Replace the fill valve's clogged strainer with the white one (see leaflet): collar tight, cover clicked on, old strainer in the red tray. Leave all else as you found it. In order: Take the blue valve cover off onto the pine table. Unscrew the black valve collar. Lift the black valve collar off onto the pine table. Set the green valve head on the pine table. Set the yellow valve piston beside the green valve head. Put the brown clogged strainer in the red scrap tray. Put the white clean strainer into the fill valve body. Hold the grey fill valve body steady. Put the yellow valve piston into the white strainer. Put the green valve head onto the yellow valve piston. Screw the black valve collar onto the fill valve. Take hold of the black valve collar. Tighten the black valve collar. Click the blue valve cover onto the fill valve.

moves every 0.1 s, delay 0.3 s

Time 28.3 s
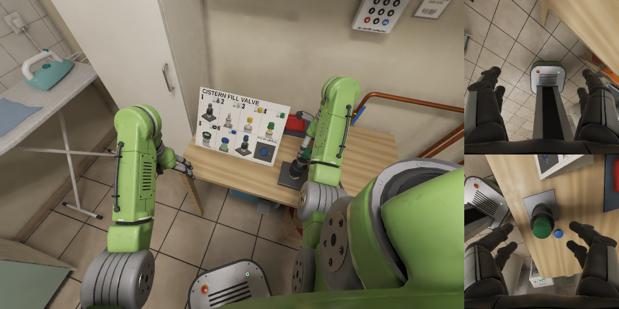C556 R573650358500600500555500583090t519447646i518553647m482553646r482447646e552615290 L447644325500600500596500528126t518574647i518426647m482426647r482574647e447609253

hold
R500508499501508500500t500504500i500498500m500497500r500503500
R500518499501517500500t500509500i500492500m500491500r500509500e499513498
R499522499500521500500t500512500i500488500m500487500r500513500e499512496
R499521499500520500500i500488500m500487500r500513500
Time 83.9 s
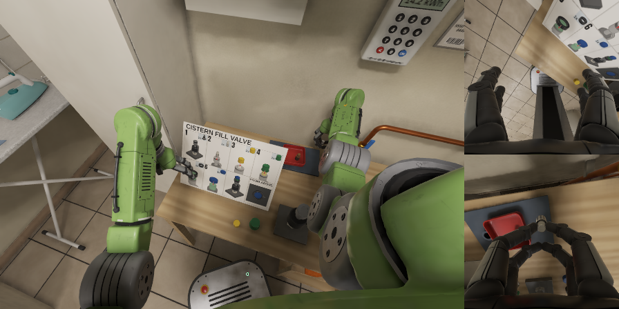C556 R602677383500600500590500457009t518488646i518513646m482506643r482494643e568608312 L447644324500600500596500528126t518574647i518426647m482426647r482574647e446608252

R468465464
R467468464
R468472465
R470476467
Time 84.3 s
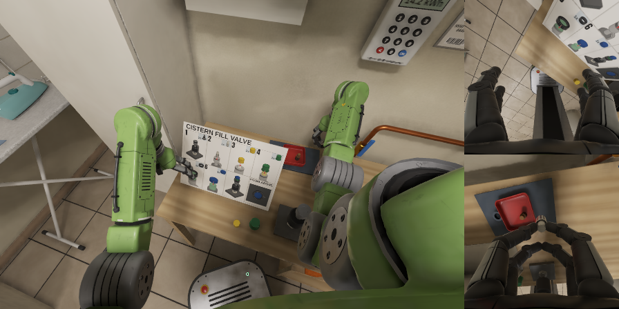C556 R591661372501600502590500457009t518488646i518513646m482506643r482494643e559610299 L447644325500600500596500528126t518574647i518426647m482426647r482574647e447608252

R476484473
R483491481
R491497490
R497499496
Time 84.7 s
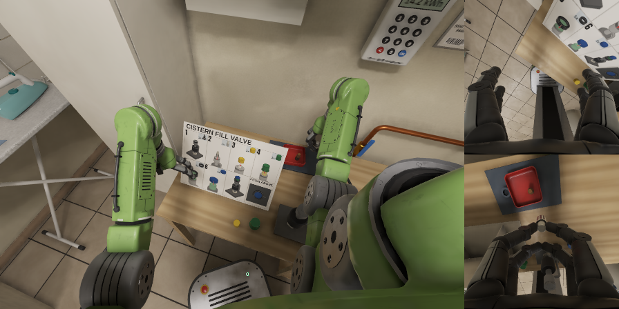C556 R578650358501600502590500457009t518488646i518513646m482506643r482494643e552608286 L447644325500600500596500528126t518574647i518426647m482426647r482574647e447608253

hold
hold
hold
B494504500
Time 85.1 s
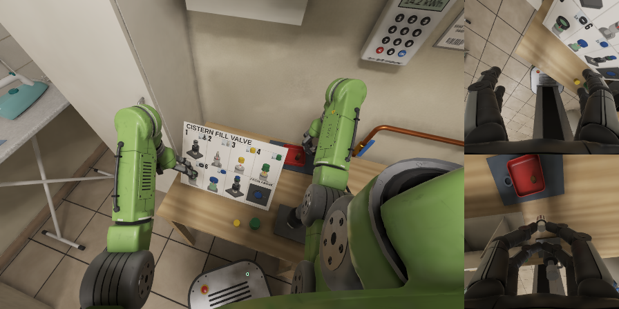C556 R575649355501600500590500457009t518488646i518513646m482506643r482494643e551608284 L447644325500600500596500528126t518574647i518426647m482426647r482574647e447608253

B484510500
B472518500
B462524501
B454529501
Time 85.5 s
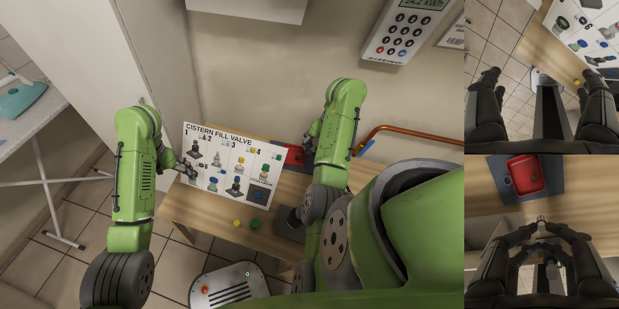C556 R574649354500600499590500457009t518488646i518513646m482506643r482494643e550607281 L447644324500600499596500528126t518574647i518426647m482426647r482574647e446608249

B449532500
B448534500
B449533500
B453530501
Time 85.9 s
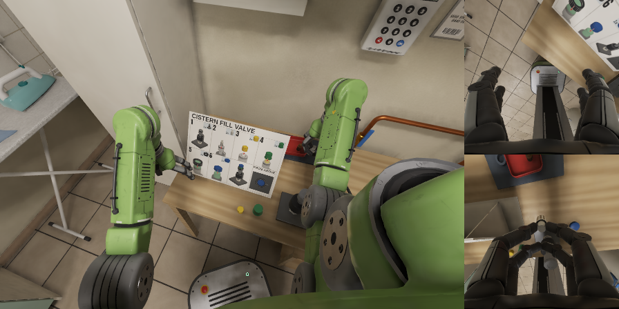C556 R574648353500600500590500457009t518488646i518513646m482506643r482494643e550607282 L446644323500600500596500528126t518574647i518426647m482426647r482574647e446608250

B459526501
B468521500
B478514500
B490507500
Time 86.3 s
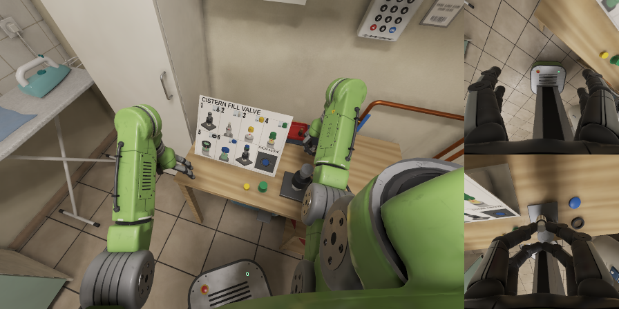C556 R575648355500600500590500457009t518488646i518513646m482506643r482494643e551607286 L447644325500600500596500528126t518574647i518426647m482426647r482574647e447608254

hold
hold
hold
L500499499
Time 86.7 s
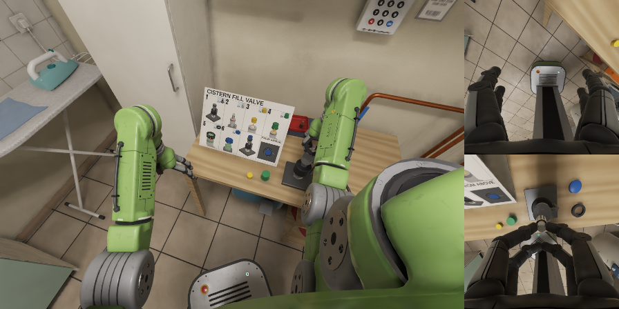C556 R575648356500600501590500457009t518488646i518513646m482506643r482494643e552608287 L447644326500600501596500528126t518574647i518426647m482426647r482574647e447609255

hold
hold
hold
hold
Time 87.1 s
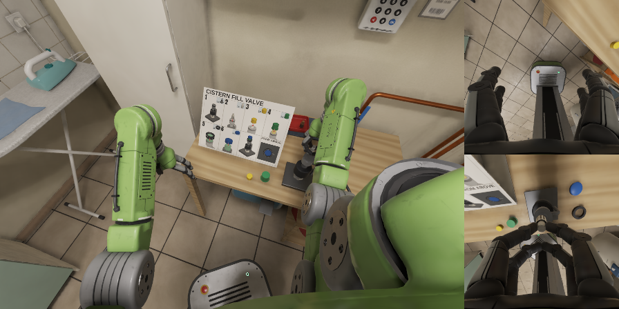C556 R575649354500600500590500457009t518488646i518513646m482506643r482494643e551607283 L447644324500600500596500528126t518574647i518426647m482426647r482574647e446608251

hold
R500506498
R501510495t501510496i500487495
R501511495
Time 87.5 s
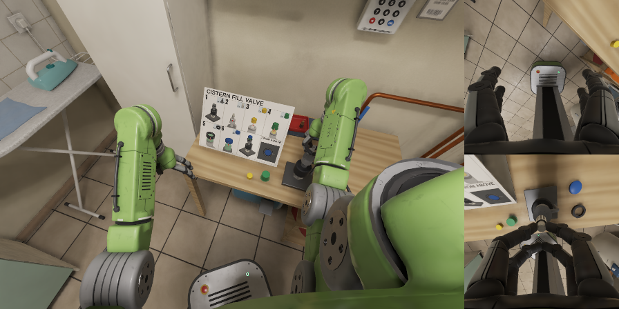C556 R575649355500600500590500457009t518488646i518513646m482506643r482494643e551607285 L447644325500600500596500528126t518574647i518426647m482426647r482574647e447608253

R500508497
R499507499
R499507500
R500508500
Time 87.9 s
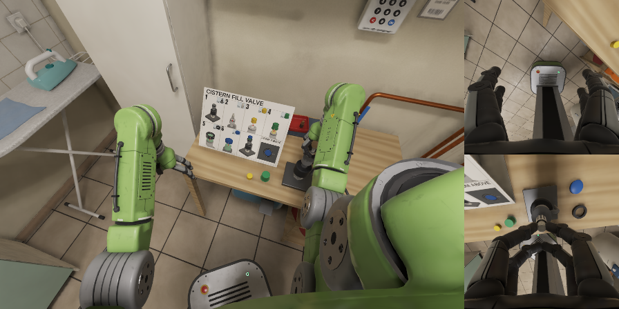C556 R575652353500600500590500457009t519488646i518513647m482506643r482494643e551610283 L447644325500600500596500528126t518574647i518426647m482426647r482574647e447608252

R500510499
R500511498
R499513498
R499511499
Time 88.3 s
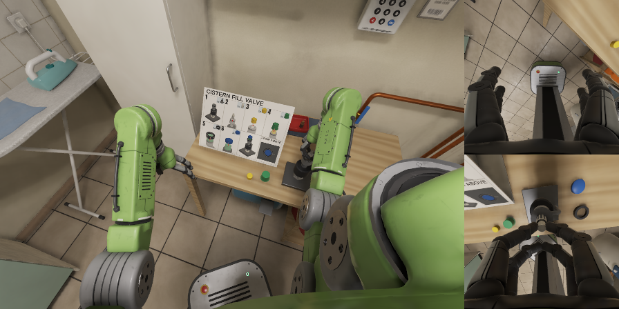C556 R575657354500600500590500457009t519488646i518513647m482506643r482494643e551613283 L447644325500600500596500528126t518574647i518426647m482426647r482574647e447608252

R499508499
hold
R499502498
hold
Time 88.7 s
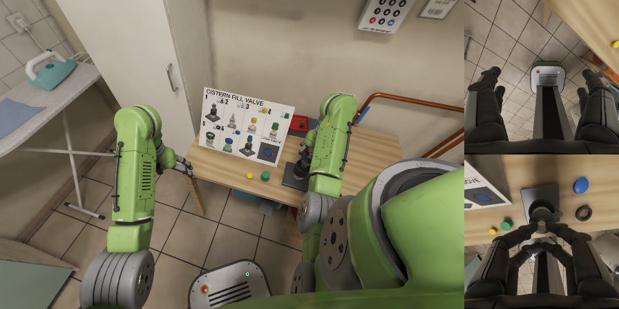C556 R575662354500600500590500457009t519488646i518513647m482506643r482494643e551615282 L447644325500600500596500528126t518574647i518426647m482426647r482574647e447608253

hold
R500501498t500505498i500493498m500498499r500502499
R500500498t499500500i500499500m500499500r500501500
Rt500499500i500501500m500501500r500499500
Rt500499500i500502500m500502500r500498500
Rt500498500i500502500m500503500r500497500
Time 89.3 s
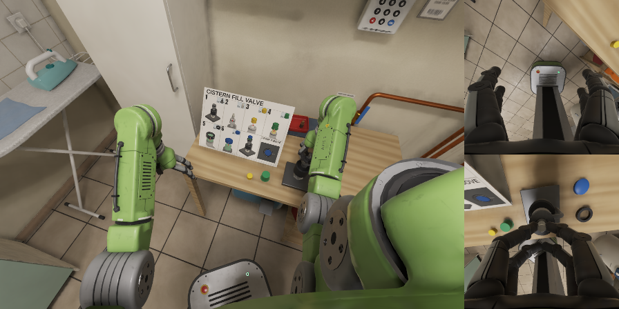C556 R575662354501600500590500457010t519487647i518513647m482507643r482493643e551616282 L447644325500600500596500528126t518574647i518426647m482426647r482574647e447608253

R499499498t500497500i500503500m500503500r500497500
R499492499t500490500i500509500m500511502r500489502
R497483500500501500500t500484500i500515500m500517503r500483503
R485480504500504500500t500483500i500518500m500522503r500478503
R469483508500507500500t500484500i500516500m500521502r500479502
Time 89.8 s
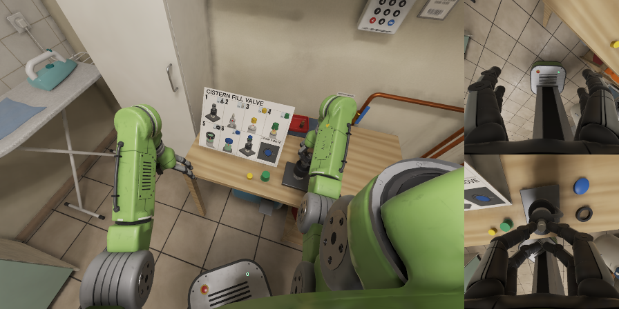C556 R575662353500600500590500457016t519485647i518516647m482510644r482490644e551615282 L447644325500600500596500528126t518574647i518426647m482426647r482574647e447608253

R454494511500510500500
R445507511500513500500t500495500m500508500r500492500
R443516508500515500500
R444521504500516501500
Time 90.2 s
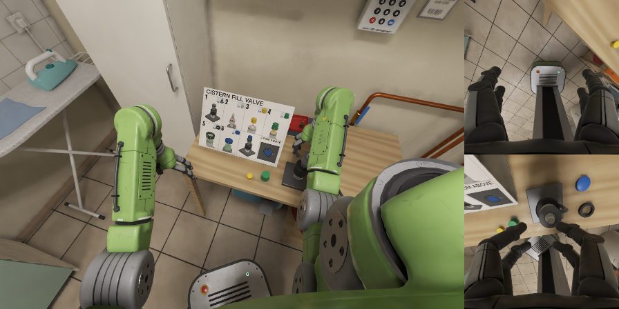C556 R566655357501600500587500450054t519465647i518534647m482533647r482467647e547613285 L447644325500600500596500528126t518574647i518426647m482426647r482574647e447608253

R446528500501517501500
R448532498501517501500
R452537496501517501500
R457542495501516501500
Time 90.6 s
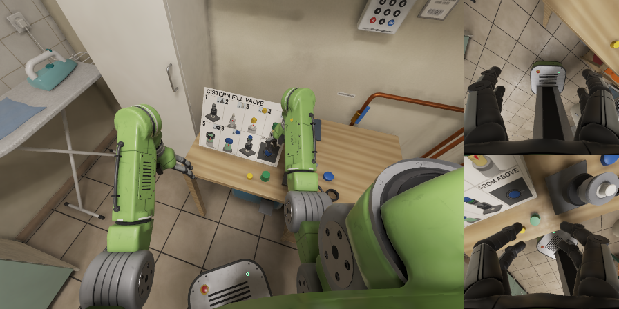C556 R545661360501600499576499435060t519462647i518538647m482538647r482462647e542618286 L447644325500600500596500528126t518574647i518426647m482426647r482574647e447608252

R466547494501515501500
R474548494501513501500
R484541496501510501500
R492531497501507501500
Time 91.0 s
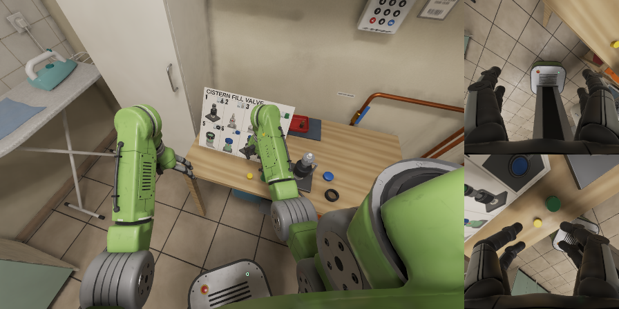C556 R522680359501600499555499416060t519462647i518538647m482538647r482462647e536630284 L447644325500600500596500528126t518574647i518426647m482426647r482574647e447608253

R497520498501504501500
R499512499501502501500
R500506499
R501503499
